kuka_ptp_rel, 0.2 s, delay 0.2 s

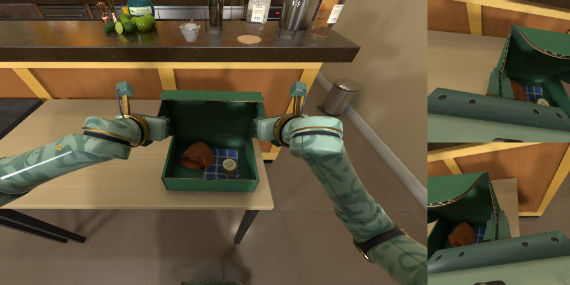R joints 39 24 -31 133 43 -109 67, 543 -143 218, 85 15 -51, 19 -98 3, 2. L joints 64 46 -61 134 47 -98 92, 545 154 218, 85 -14 -51, -18 -98 -4, 2. Torso joints 261. Base. Head 0 49. Camera 177 0 533, 66 0 -75, 0 -100 0

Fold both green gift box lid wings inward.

R: PTP_REL {A1 -3.36, A2 2.06, A3 -7.42, A4 0.70, A5 -15.84, A6 5.42, A7 6.71}
R: GRIP(0.0)
L: PTP_REL {A1 -4.10, A2 -1.93, A3 -5.39, A4 0.97, A5 -13.45, A6 -3.63, A7 7.24}
L: GRIP(0.0)
